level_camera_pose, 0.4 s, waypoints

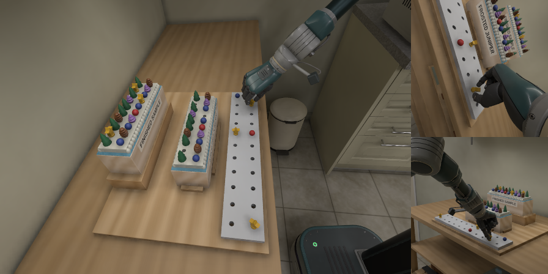R 117 465 561, -16 94 30, -89 -1 -46, 8, tips 15 30 124, 16 63 125, 6 43 74, -10 40 67, -21 39 59. Camera 518, -7 75 66, 100 10 0
R529616390484594530411499454008t500500500i500500500m500500500r500500500l500500500

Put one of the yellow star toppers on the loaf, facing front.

R529616390484594530411499454000t500505500i500494500
